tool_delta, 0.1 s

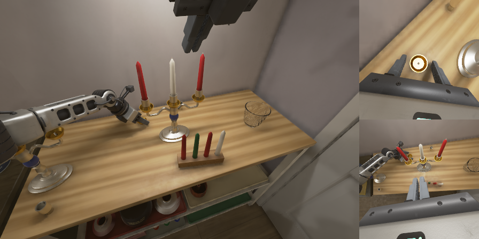R 21 76 278, -23 83 50, 91 0 42, 5. L -177 459 503, 38 83 41, 73 0 -68, 64. Base. Head -5 43. Camera 481, 0 68 74, 100 0 0

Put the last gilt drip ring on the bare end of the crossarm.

R500500500500500500503 L499500502 B500500500
